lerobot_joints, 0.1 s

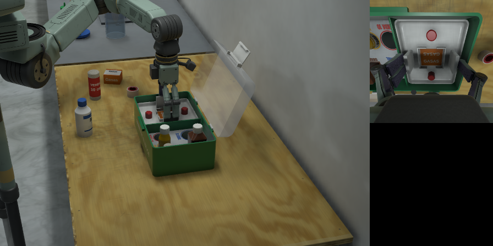R joints -38 108 80 121 70 88 -72, 584 -176 92, 0 -1 -100, 22 98 -1, 113. Torso joints 549. Base. Camera -32 -1453 883, 40 76 -51, 89 -46 2
{"j1.pos": -37.7, "j2.pos": 107.8, "j3.pos": 80.3, "j4.pos": 121.0, "j5.pos": 69.9, "j6.pos": 88.5, "j7.pos": -71.8, "grip.pos": 94, "t1.pos": 548.6, "forward.pos": 0.0, "left.pos": 0.0, "turn_left.pos": 0.0}

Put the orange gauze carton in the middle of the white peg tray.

{"j1.pos": -38.0, "j2.pos": 108.5, "j3.pos": 78.9, "j4.pos": 120.4, "j5.pos": 68.5, "j6.pos": 89.4, "j7.pos": -71.4, "grip.pos": 100, "t1.pos": 548.7, "forward.pos": -0.2, "left.pos": 0.1, "turn_left.pos": 0.0}
